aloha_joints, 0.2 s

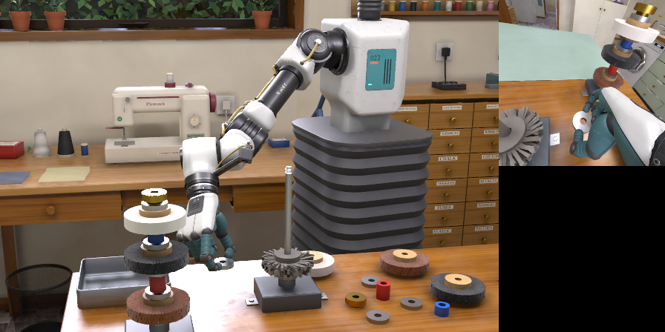R joints 33 45 64 44 -59 28, 565 -588 77, 26 32 -91, 77 -64 -1, 21, tips 17 22 107, 17 70 108, 6 45 62, -10 42 56, -22 42 51. Torso joints 358. Base. Camera 1610 -899 551, -92 31 -25, 32 95 0
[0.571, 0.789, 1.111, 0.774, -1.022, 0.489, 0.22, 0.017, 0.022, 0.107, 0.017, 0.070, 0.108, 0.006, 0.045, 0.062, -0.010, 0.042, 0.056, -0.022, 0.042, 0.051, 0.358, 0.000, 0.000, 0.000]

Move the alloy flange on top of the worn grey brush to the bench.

[0.566, 0.737, 1.003, 0.756, -0.916, 0.433, 0.06, 0.017, 0.034, 0.102, 0.019, 0.057, 0.102, 0.006, 0.045, 0.062, -0.011, 0.042, 0.056, -0.021, 0.042, 0.051, 0.358, 0.000, 0.000, 0.000]
